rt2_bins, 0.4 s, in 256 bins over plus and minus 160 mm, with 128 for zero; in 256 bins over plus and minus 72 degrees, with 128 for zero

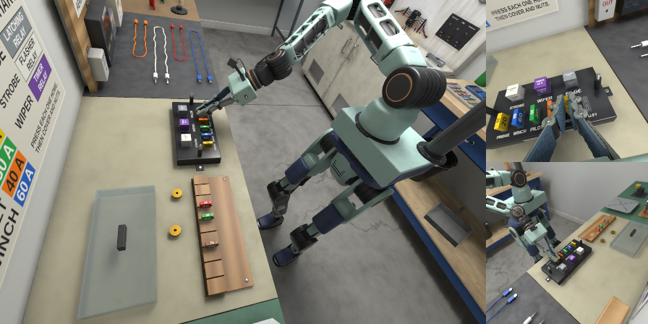R 508 -277 938, 75 -13 -65, -16 -99 1, 7. Base. Camera 722 289 1445, -40 -51 -77, -90 38 21

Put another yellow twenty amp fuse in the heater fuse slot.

0 128 128 120 128 128 128 255 128 128 128
